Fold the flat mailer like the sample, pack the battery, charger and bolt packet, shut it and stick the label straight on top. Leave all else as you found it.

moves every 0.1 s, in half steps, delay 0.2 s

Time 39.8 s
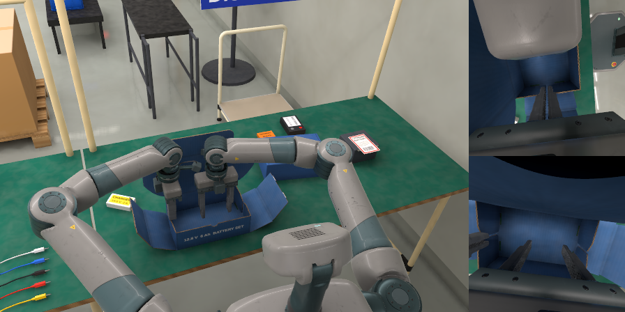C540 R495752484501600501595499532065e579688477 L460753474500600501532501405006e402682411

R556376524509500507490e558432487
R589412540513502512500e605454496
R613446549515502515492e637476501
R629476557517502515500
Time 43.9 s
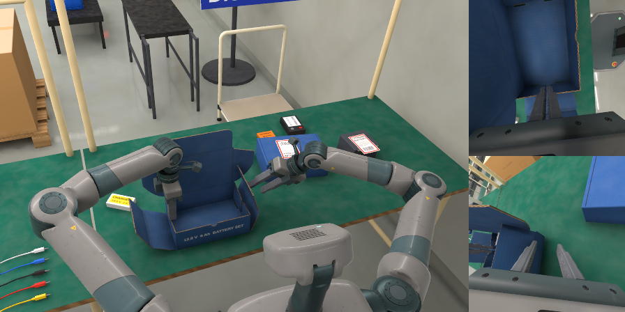C540 R526750508436573521576560525053e648712468 L460753474500600501532501405006e402683411

R426490481515512504500e445490526
R437498480519510491500e434480529
R450502484525510478505e425472531
R464506488530510467500e417460531
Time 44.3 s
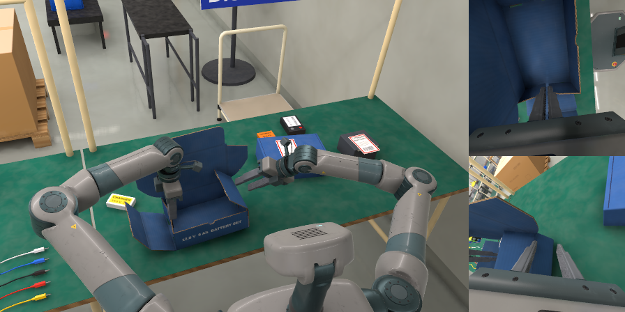C540 R515747506434568530575562524052e641710472 L460752475499600501532501405008e402682412

R474508490531508463503
R479516492533508464500
R483520495533506464500
R487524496533506464500
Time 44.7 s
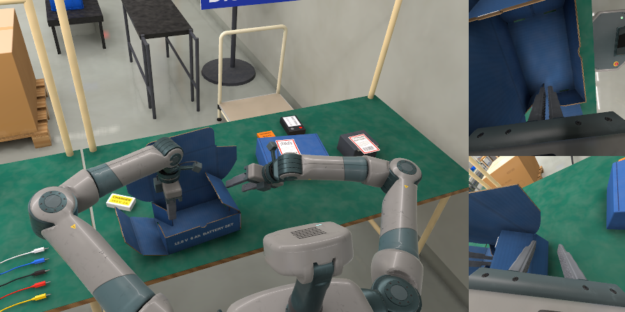C540 R510748505447573544585545527057e628704476 L459753475499600502532502405008e402682411

R494526498534504462500
R496540499532504461500
R499552502530502459491
R500548506529502464500
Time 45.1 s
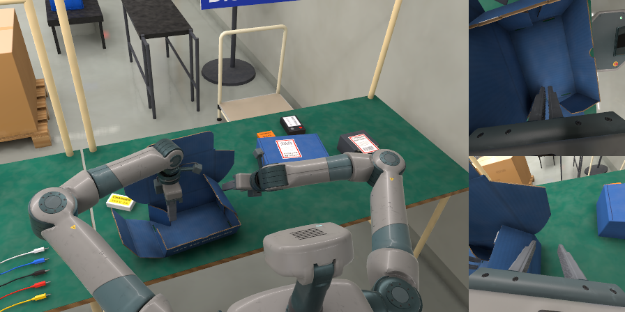C540 R509749505462570560592524530058e616699479 L460754474499600501532501405008e402683412

R509526505530502475490
R516524501524502488500
R519526505520500495490
R519526507
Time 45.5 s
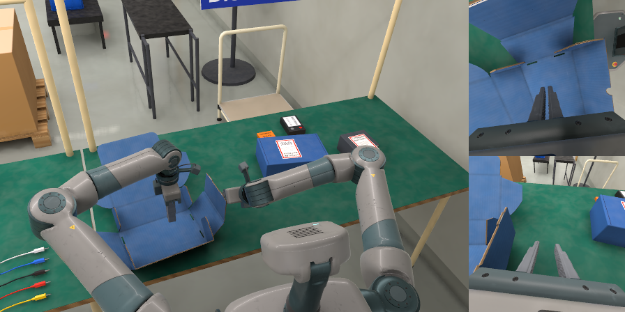C540 R508757506475566571595503531041e606700480 L459755474500600500532500405008e402683411

R516522509
R512516503
hold
hold
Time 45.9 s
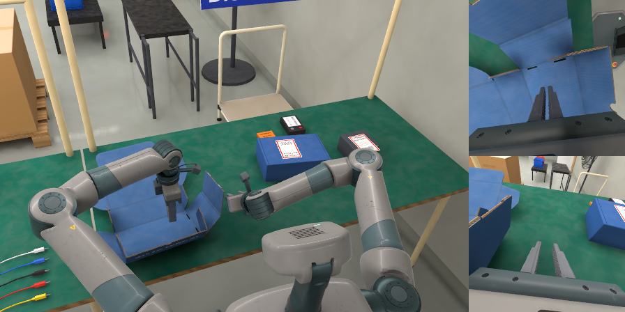C540 R511761507475562575595500531031e607703480 L460755474500600500531500405008e402684411

R502500499500502500490
hold
hold
hold
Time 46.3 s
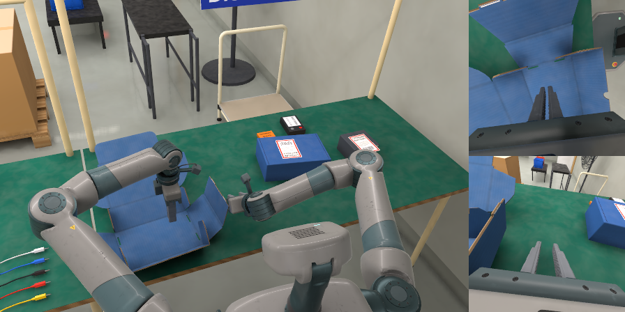C540 R511762507475561575595500531021e608703480 L460755474500600500531500405008e402684411

R501498498499500502488
R504498501
R510498503
hold
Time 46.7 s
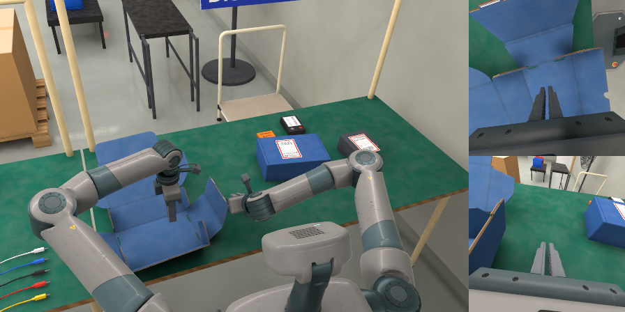C540 R512762507476562575595500531007e607703481 L460755474500600500531500405008e402684412

hold
hold
hold
hold
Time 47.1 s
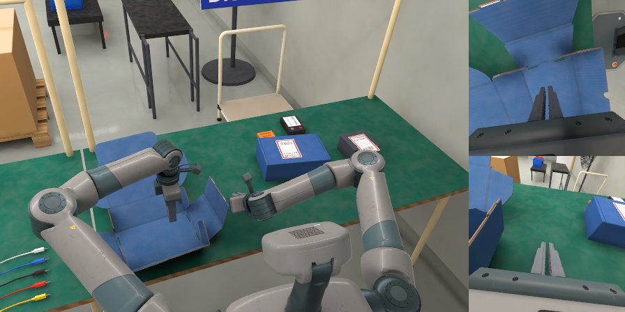C540 R513762508475562575595500531007e609704480 L460755474500600500531500405008e402684412

hold
R503498497
R505498497
hold
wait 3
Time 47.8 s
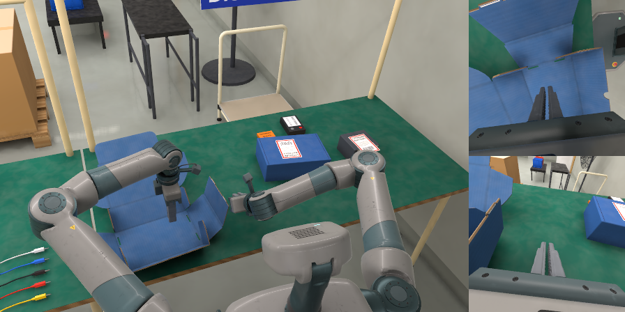C540 R513762508475562575595500531007e609704480 L460755474500600500531500405008e402684412

R531470502498500499505 L498514491500494500528
R557442506497500497518 L494532484500490500540
R575424507485500494500 L492546477500484500540
R575426500474500490515 L491552473500484500540
R564436495462500487500 L493552475500484500540
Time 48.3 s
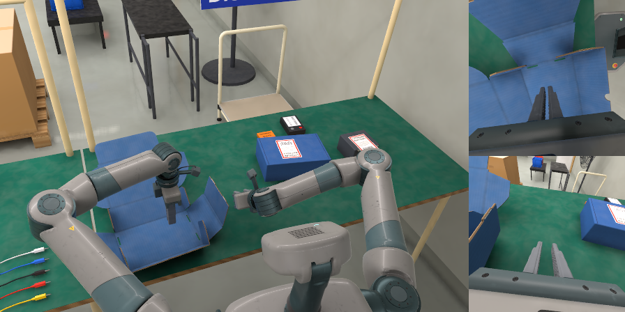C540 R519756509476563574595500531025e616699479 L459759473500600500535500406008e401685411

R553444490458500486516 L491550479500486500540
R547448488454500485500 L496546486500490500540
R544450485454500485516 L502540494500496500532e500516506
R546450486454500485500 L527526508500502500500
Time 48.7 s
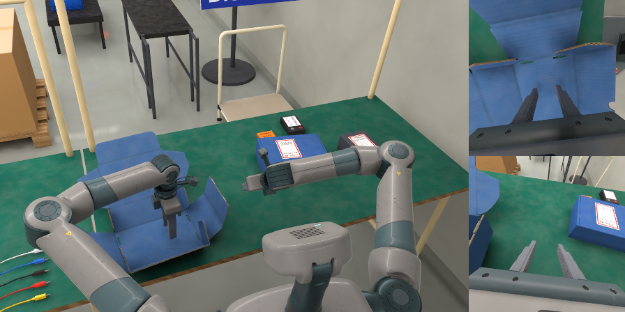C540 R528747508481577561595499531056e624691475 L458766470500600500542500409048e399689409

R544450485454500485516e506460487 L552512521500504500500
R546450486454500485500e499464489 L576510534500506500500
R545450488454500485516 L586510541500508500500
R546448486456500486500 L590510540500508500500
